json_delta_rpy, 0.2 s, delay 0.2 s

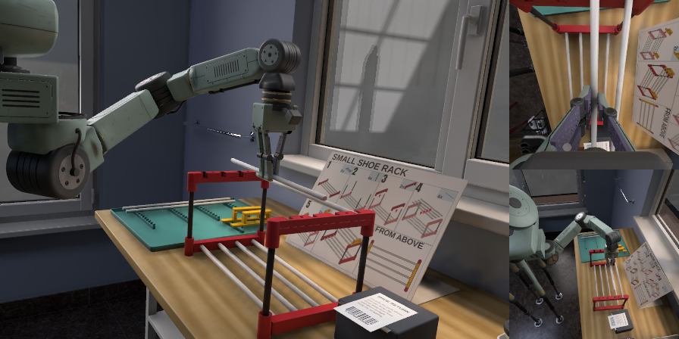R 643 -154 1037, 0 1 -100, 99 -11 0, 9. Base. Camera 94 -875 1200, 57 81 -18, 82 -56 7

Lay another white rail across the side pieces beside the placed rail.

{"arm": {"position": {"x": -1.6, "y": -11.2, "z": -3.5}, "rotation": {"roll": -0.5, "pitch": 0.0, "yaw": 0.0}, "grip": 0.00}}
